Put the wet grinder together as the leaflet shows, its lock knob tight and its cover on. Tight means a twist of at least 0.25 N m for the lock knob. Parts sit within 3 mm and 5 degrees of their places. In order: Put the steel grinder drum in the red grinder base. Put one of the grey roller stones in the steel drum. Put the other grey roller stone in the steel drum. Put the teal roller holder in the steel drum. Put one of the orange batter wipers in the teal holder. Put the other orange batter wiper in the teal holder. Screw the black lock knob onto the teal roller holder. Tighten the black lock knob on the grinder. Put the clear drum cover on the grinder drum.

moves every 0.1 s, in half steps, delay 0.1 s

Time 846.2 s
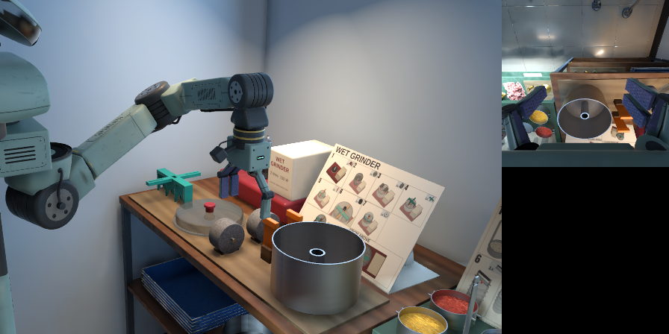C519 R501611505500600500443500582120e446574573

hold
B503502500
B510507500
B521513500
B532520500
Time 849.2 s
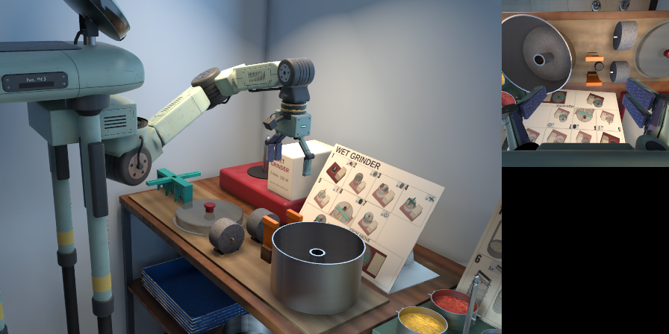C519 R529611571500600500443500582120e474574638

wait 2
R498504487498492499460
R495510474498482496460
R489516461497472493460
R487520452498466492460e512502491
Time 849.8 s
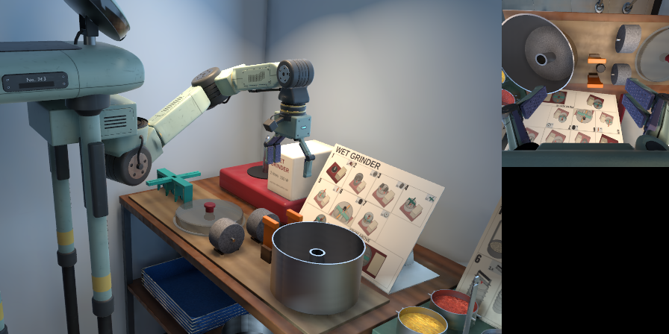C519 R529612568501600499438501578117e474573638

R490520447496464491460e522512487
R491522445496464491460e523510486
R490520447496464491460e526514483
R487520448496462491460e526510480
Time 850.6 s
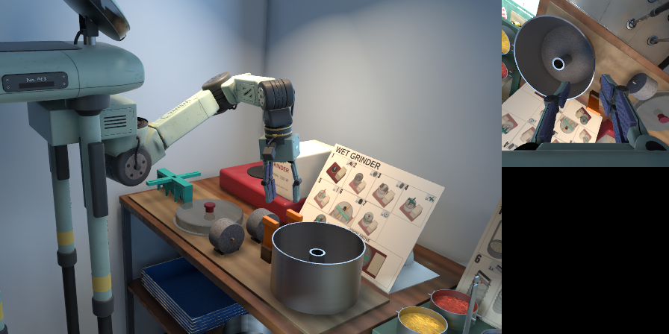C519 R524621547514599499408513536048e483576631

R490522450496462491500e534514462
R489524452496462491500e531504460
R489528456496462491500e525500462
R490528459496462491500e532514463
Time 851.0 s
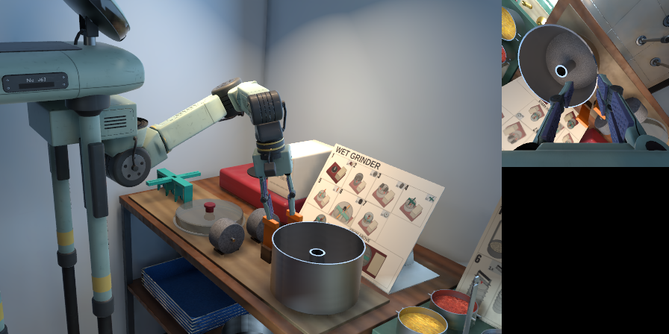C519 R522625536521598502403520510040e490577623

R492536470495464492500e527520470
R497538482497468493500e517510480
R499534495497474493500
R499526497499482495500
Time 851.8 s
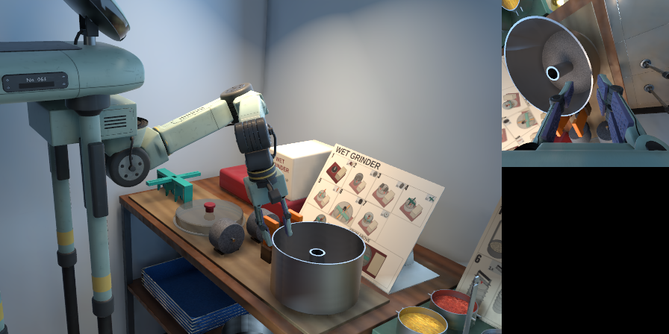C519 R520636529527596507407528476040e496579615

hold
R499520502
R500540504
R501556503
R500558500
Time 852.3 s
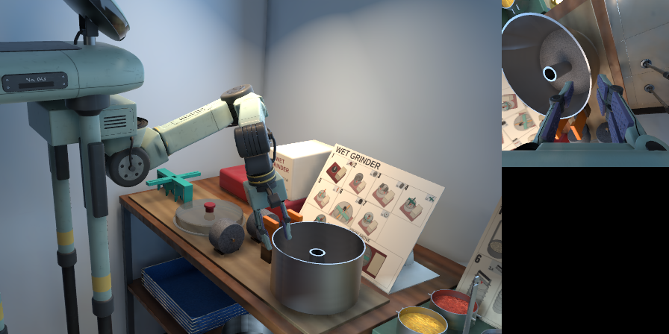C519 R520640530527596508407528476040e496581615

R500560500
R500560500
R500560500
R500558500
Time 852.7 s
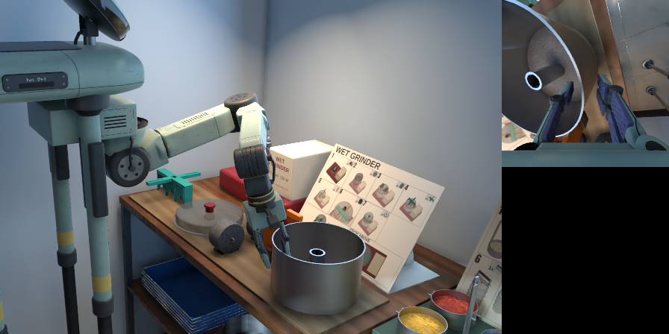C519 R520654530527596508407528476040e499587615

R499552502
R497540501
R498522499
hold
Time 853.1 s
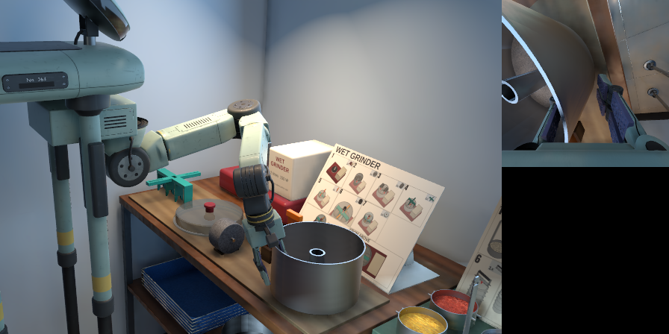C519 R520664530527596508407528476040e500591615

hold
R500500500500500500460
hold
hold
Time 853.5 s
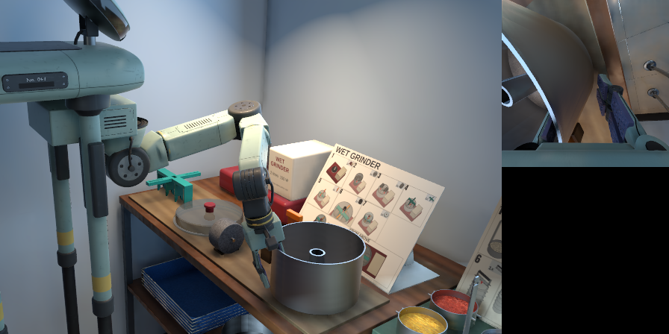C519 R520664530527596507407528476040e500591615

hold
hold
hold
hold
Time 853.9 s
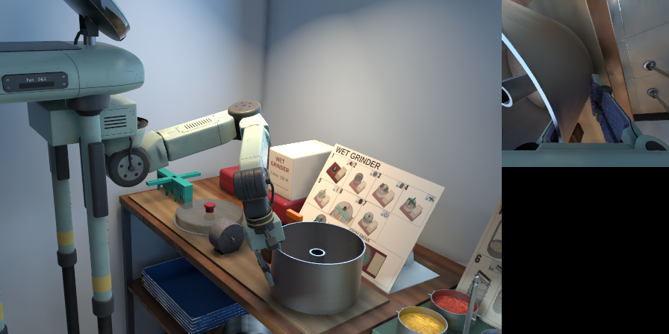C519 R520665530526596507407527475015e500592615

hold
hold
hold
R502496501501502494500
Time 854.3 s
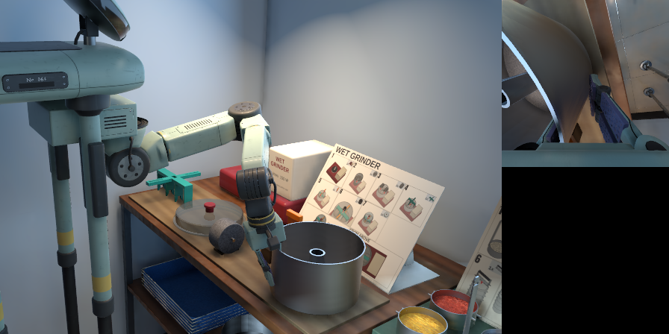C519 R520665530524597507407525474013e500592615

R501492498
R501490498502502489500
R501486498503502488500
R501482498502502485500
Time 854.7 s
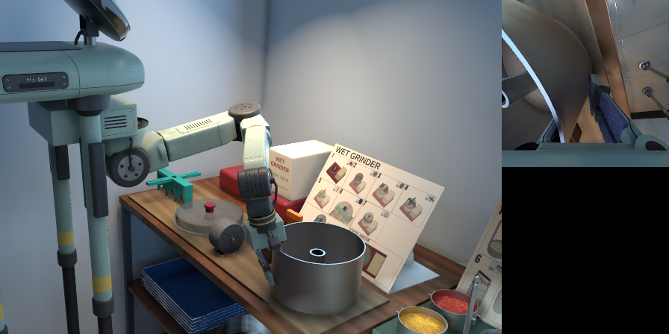C519 R520665530523597507407525474013e500592615

R501478498502504485500
R501478498502504485500
R502476501503502483500
R502470501
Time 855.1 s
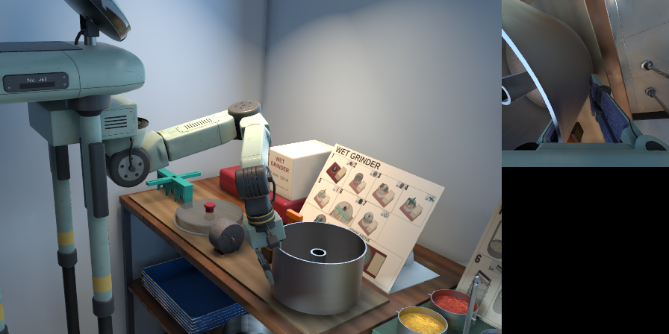C519 R520663530525597506406526476014e500591615

R500462500505498484500
R498446499
R497444501505500480500
R500456500
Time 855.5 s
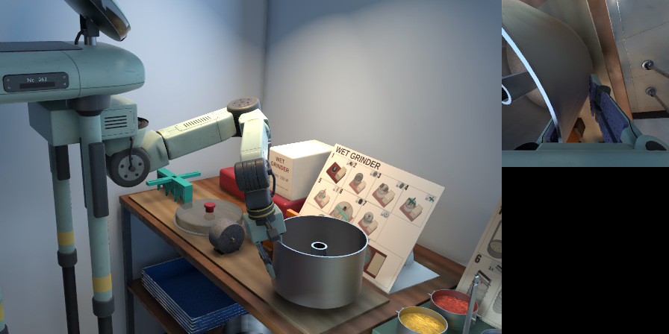C519 R520658530526596507407527475013e499588615

R499470502
R499480502
R500484500
R500486500503500483500
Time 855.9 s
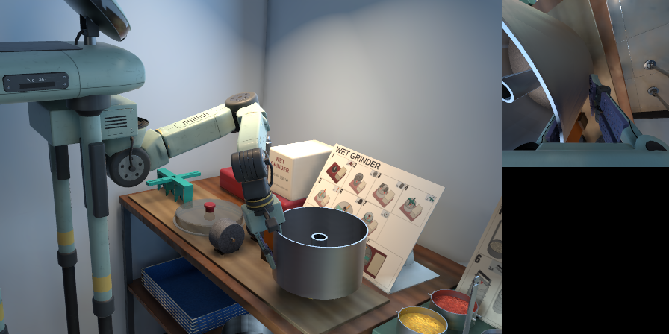C519 R520653530528596508407529476013e498585615

hold
R500488500503500479500
hold
hold
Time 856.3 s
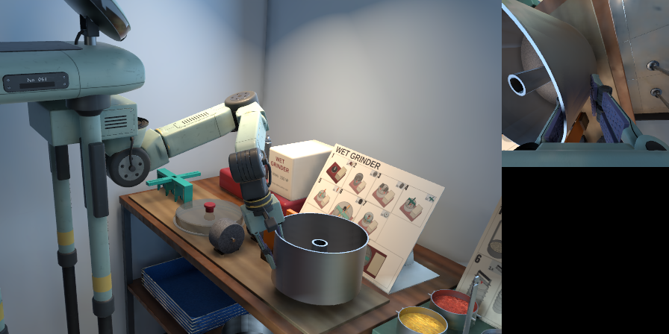C519 R520653530532594508409533476018e498584615

R499498502501500498500
R497490501
hold
hold
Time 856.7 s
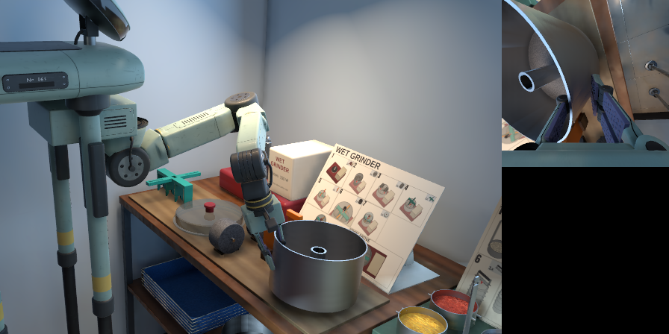C519 R520653530530595508408531476019e498585615

hold
R494498499501500498500e505512499
R493504496499500502500e507516497
R493510496499500502500e505510496
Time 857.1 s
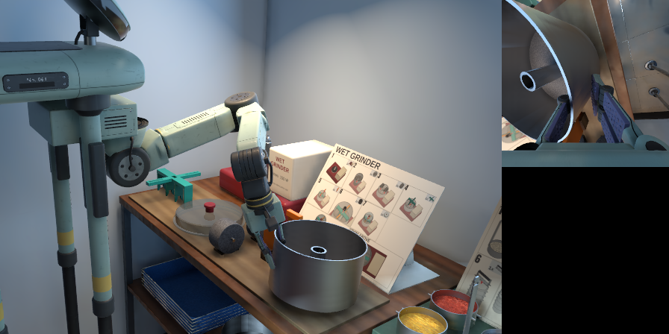C519 R520653530529596507408530476019e499586615

R494510499e502502497
R494510499500500496500e502502492
R496524500500500496510e501498494
R497528501e502502492
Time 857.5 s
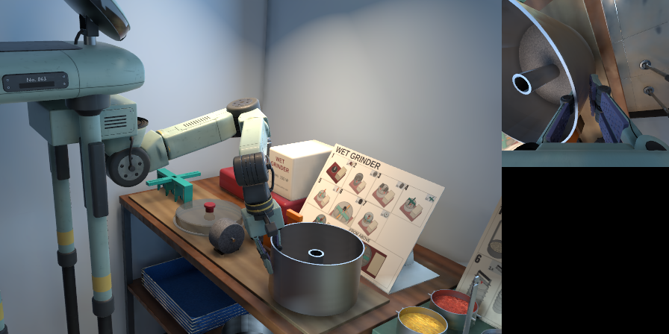C519 R519656529525597507407526476013e500589615

R497536501e505510496
R498534499
R498530499
R499532502
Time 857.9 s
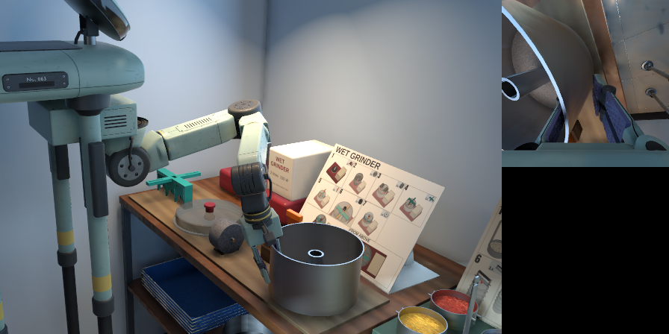C519 R518663529527596507407528476025e501592614

R499528502
R497520501
hold
hold
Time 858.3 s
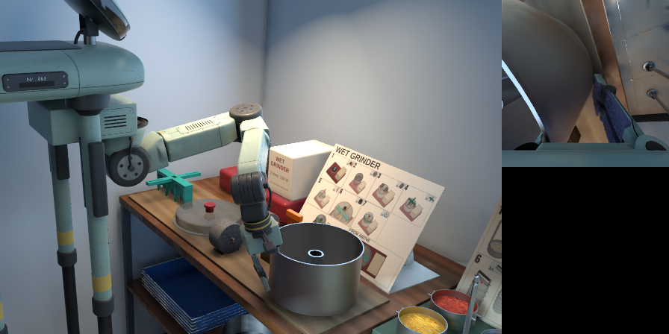C519 R519667529527596507407527475026e501593614

hold
R498504499500500500500
R500504500499500502500
R502504501
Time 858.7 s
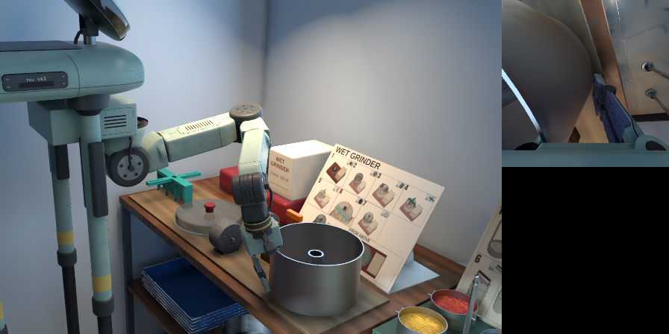C519 R519668529526596506407526475025e501594614

R502504501502500501500
hold
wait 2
R502504501499500502475
hold
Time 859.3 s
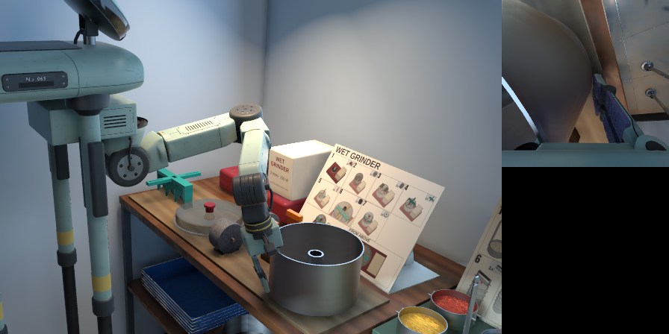C519 R519668529525597506407526475025e501594614

R502504501
hold
hold
hold
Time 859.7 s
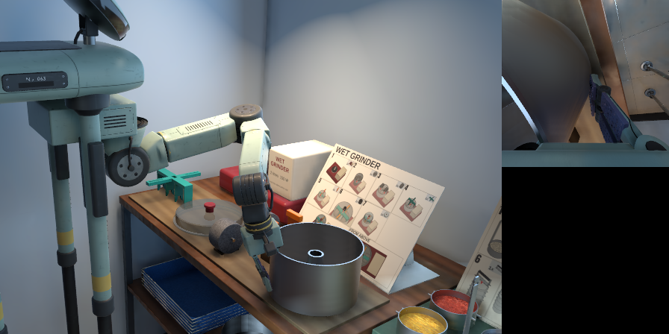C519 R519668529525597506407526475014e501594614

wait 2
R500502500501500498500
R500500500501500494500
R500496500502500492500
R500494500503500488500
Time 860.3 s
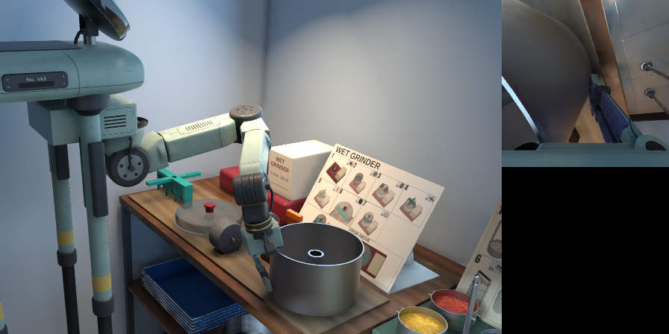C519 R519668529525597506407526475013e501594614

R500490500504500486500
R500486500
R501480498504500486500
R503476499
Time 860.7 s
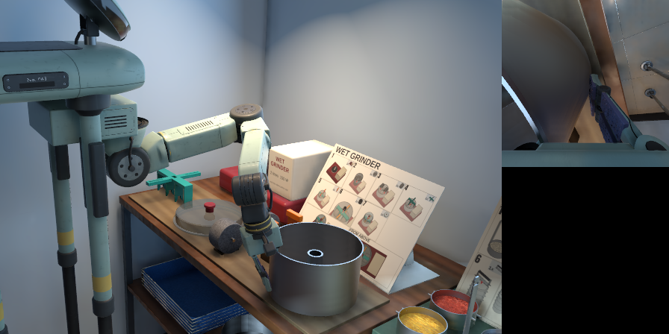C519 R518668529525597507406525475013e501594614

R503470499
R500470500
R498460499504500481500
R498460499
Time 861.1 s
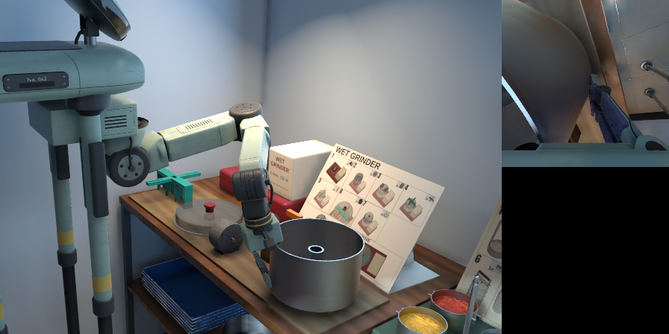C519 R519665529525597507407526475013e501592614

R500466500
R499480502
R502484501
hold
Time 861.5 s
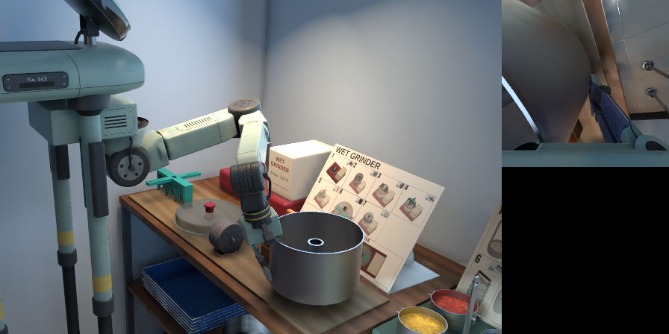C519 R518661529527596507407528475013e500590614

R500488500503500483500
R498488499504500481500
R498488499504500481500
hold
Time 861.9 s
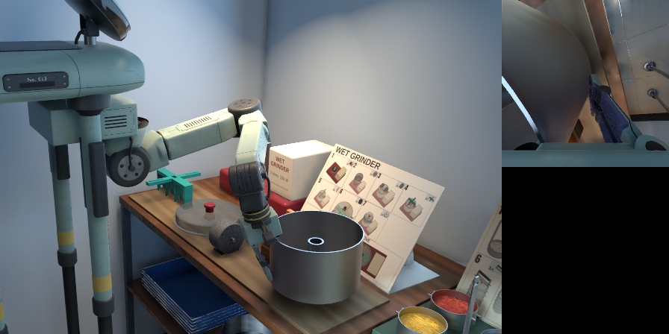C519 R519660529529595508408530475013e500589614

R499488502505500484500
hold
hold
hold
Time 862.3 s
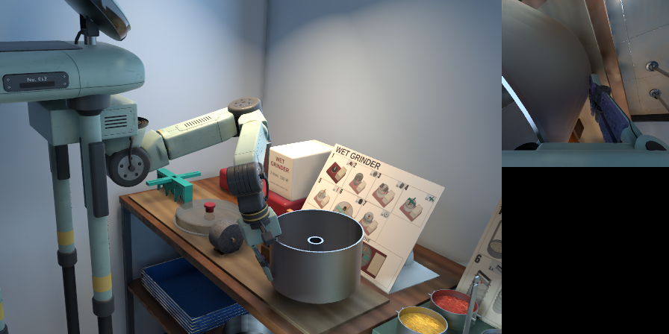C519 R519660529530595508408531476013e500589613

hold
R498480499
R498472499
R500460500
R500450500
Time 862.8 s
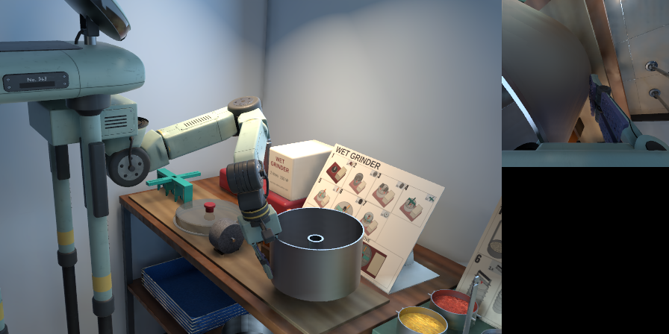C519 R519658529530595508408531476013e500588613

R500436500
R498428499503500483500
R499418502
R499408506
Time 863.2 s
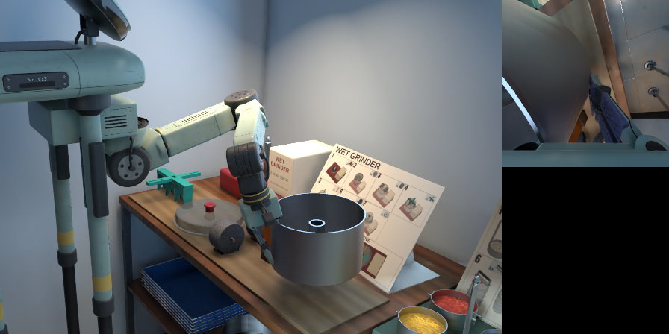C519 R519647529531595508408532476013e498583614

R496402514
R491404523505498484500
R487412534
R482424545503496483500
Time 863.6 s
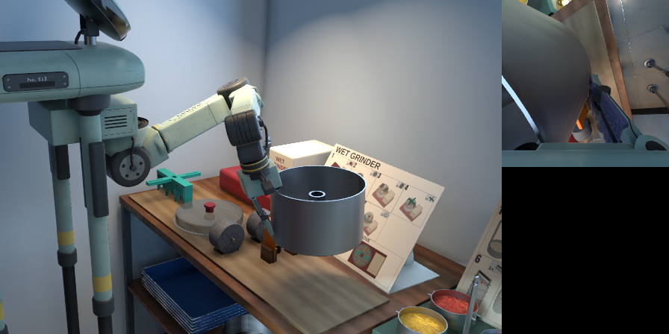C519 R517630532532594509409533475013e493576616

R478440559e465496551
R475450569504494486500e461504561
R472462579504494489500e449500565
R472472579504494489500e442498566
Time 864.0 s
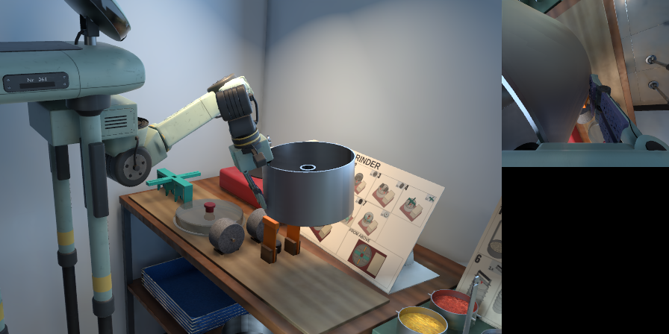C519 R512619547533594509410534472013e484576630

R469478584504494489500e436506571
R468478588503494488500e430514570
R467478594504492486500e416514574
R463478601505492487500e389498573
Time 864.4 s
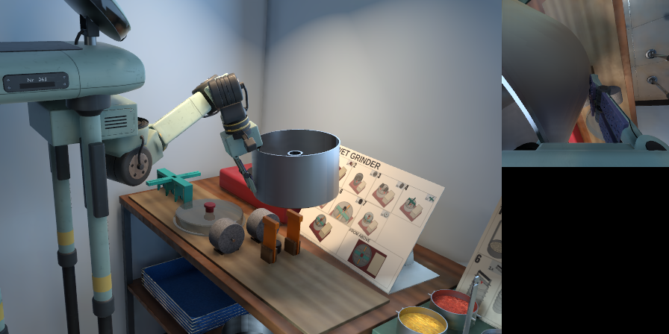C519 R506617563533594510411534470013e474579641

R461476605505492487500e363484565
R461476607505492487500e353492559
R462476603505492487500e356502546
R462476606505492487500e351508534
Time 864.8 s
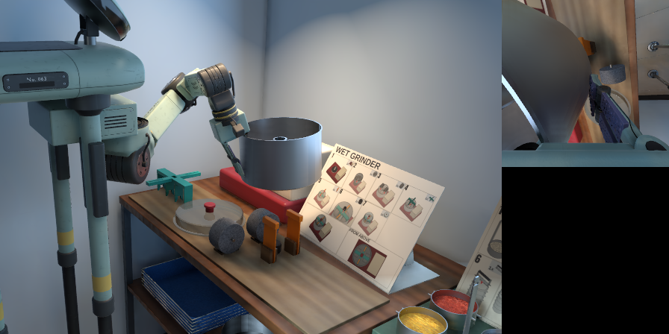C519 R498614584532594512413534465013e449581656

R461476605504490486500e341498521
R461474605504490486500e335492504
R461474605505492487500e353506496
R462474606507492485500e367512485
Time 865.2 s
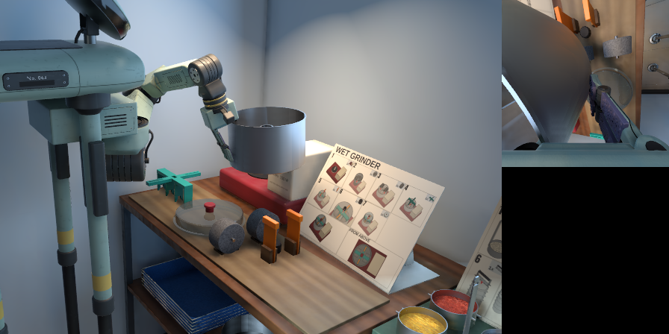C519 R490612606530594513414533460014e418583661

R462476603505492484500e374508473
R461474605505492484500e384508468
R461474605505492484500e398506464
R464476607506492485500e415504463
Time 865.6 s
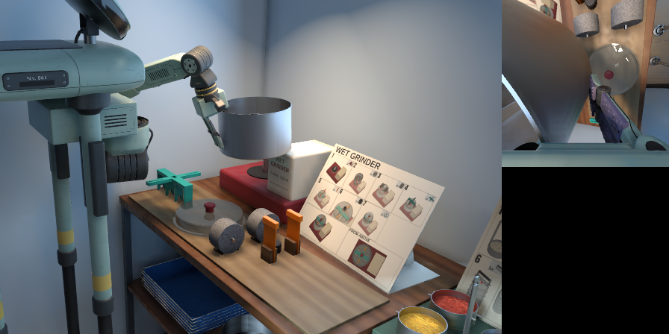C519 R482609628530594514416533456014e392586658

R472478605506492485500e443512475
R477478608506492485500e456504476
R487478607505492484500e467490478
R497480603506492485500e488490488
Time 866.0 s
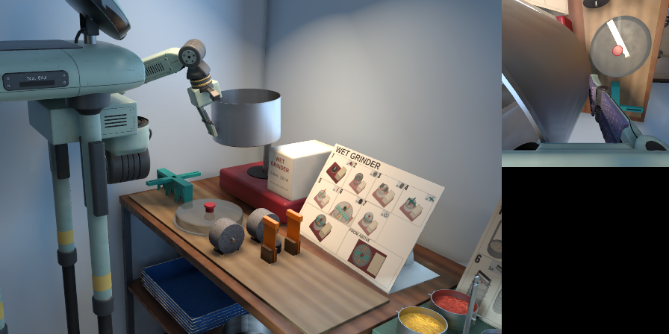C519 R477607650528595515418531452014e379588652

R513482594508494484500e511500504
R525486583508496484500e527502514
R535488565507496485500e536498517
R543490553e544496519
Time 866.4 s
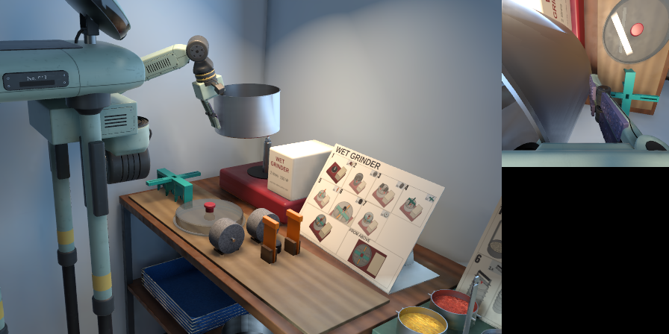C519 R480606671526595515421530447014e382586653

R550492544508498486500e550498518
R554494539
R551494535508498486500
R548490533
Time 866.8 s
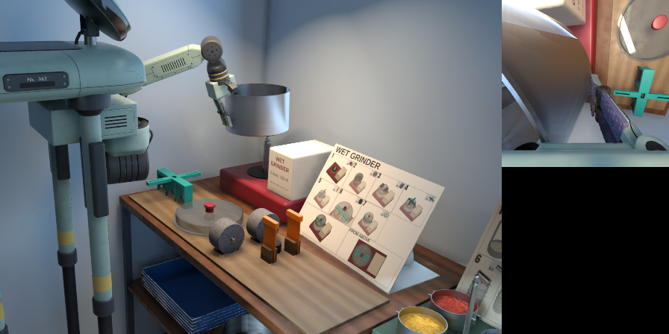C519 R488608680526595515421530446014e390585656

R545488527
R537488520506498485500
R528488512
R519488507
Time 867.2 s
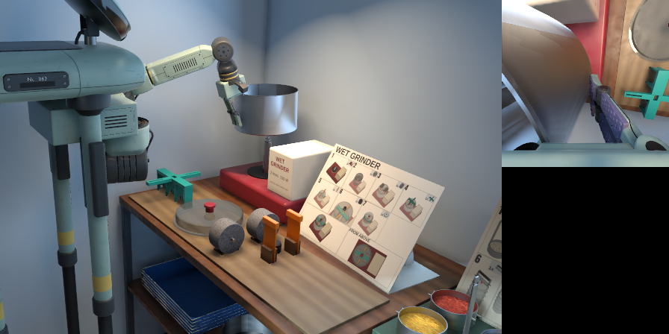C519 R496608686525596515422529444014e398585659

R511486502
hold
hold
R502486497509500489500
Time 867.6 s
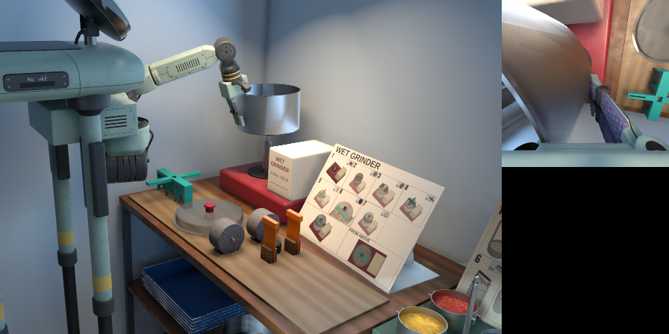C519 R498609687526595515422530444014e400585659

R501486498511500490500
hold
hold
hold
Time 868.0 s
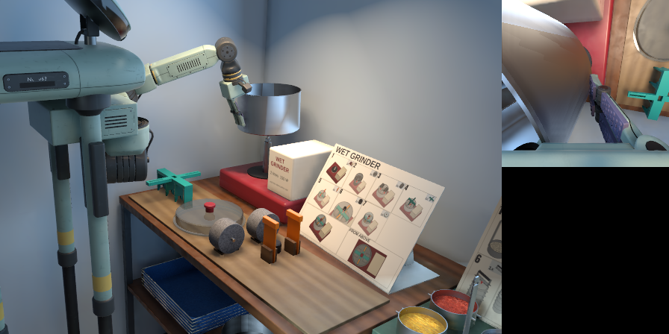C519 R498608687525595516422530445014e401584659

R499488497509500489500
R499492497
R499498497506500490500
R500504500503500490500
R501508498504500493500
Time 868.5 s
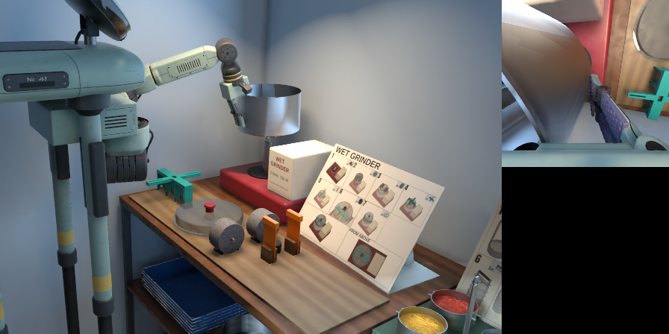C519 R498610687524596516422529445014e401584659

R501508498
R499504497
R498496499507500488500
R498490499506500490500
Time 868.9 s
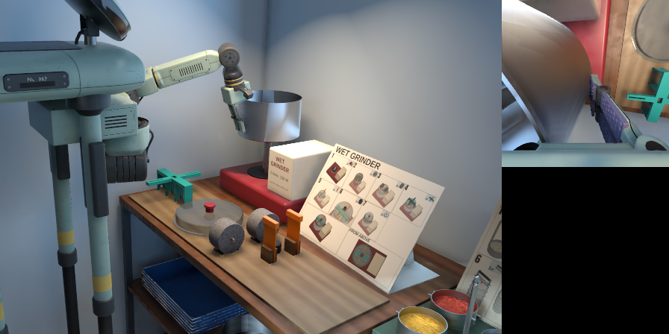C519 R498614686522596515421527445014e401586660

hold
hold
hold
hold
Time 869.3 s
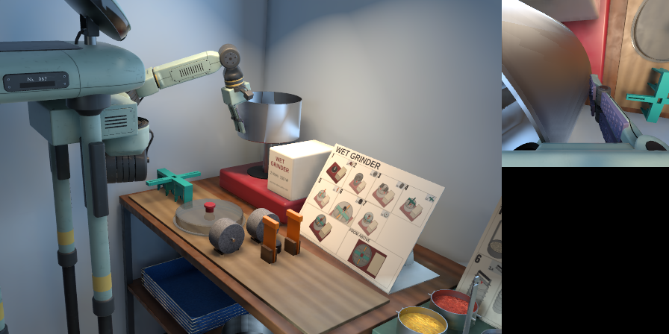C519 R498614686521597514421526444014e402586660

hold
hold
R498484499
hold
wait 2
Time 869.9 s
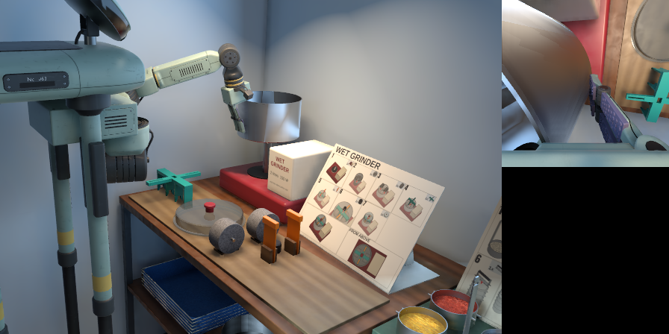C519 R498614686521597514421526444014e402586660

hold
R499492497
R499496497
R498498499
R498498499
R498500499
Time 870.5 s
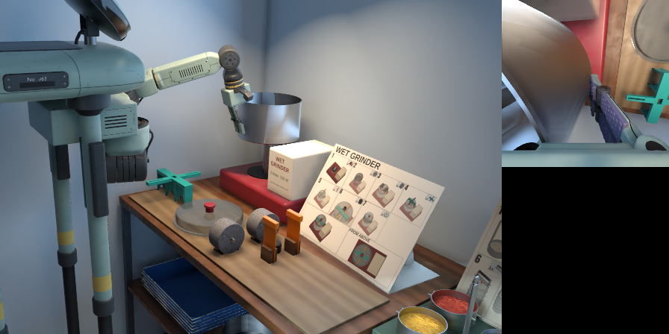C519 R498616686521597514421526444014e401587660

R498500499
R498498499
R498496499
R498498499
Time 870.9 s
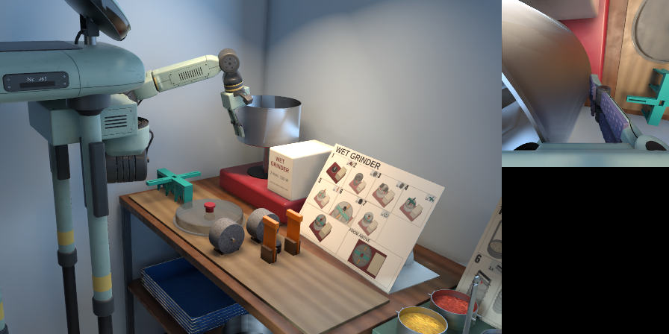C519 R498618686521597514421526444014e401588660

R498498499
R498498499
R499498497
R499500497
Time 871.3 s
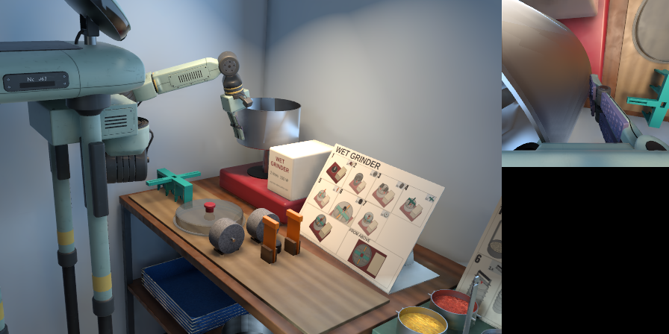C519 R498621686521597514421526444014e400589660

R500500500
R500500500
R498500499
R498500499
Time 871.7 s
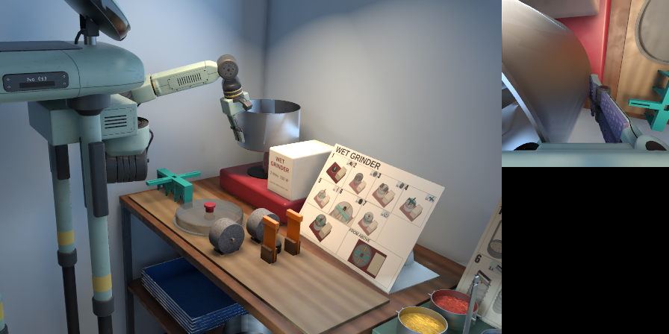C519 R498623686522596515421527444014e400591661

R497496498
R498492496
hold
hold
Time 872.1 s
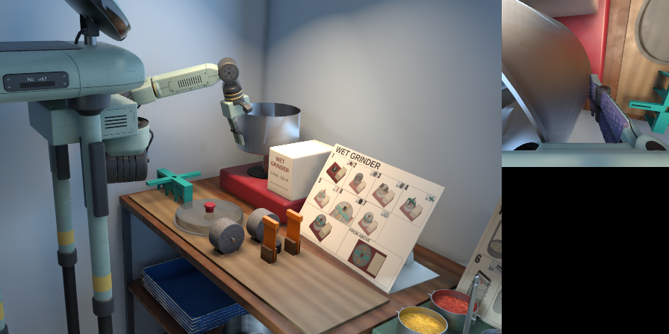C519 R498625686522596515421527444013e399591661

R498486499
R498488499
R498498499
R498508499
